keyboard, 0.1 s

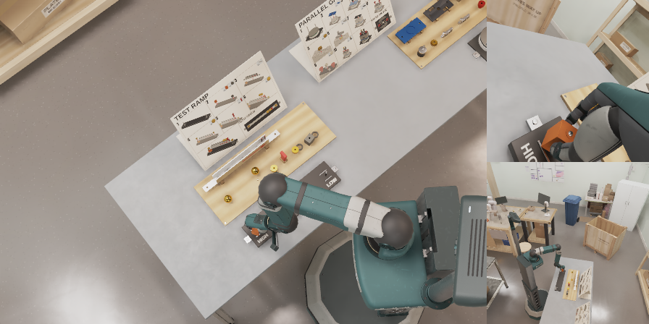R -128 2311 511, -4 100 -6, -91 -1 42, 12, tips 14 28 124, 15 65 125, 6 45 63. Base. Camera 2363, -7 95 32, 100 8 0

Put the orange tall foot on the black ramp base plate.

> f1 k4 e6 j3 x12
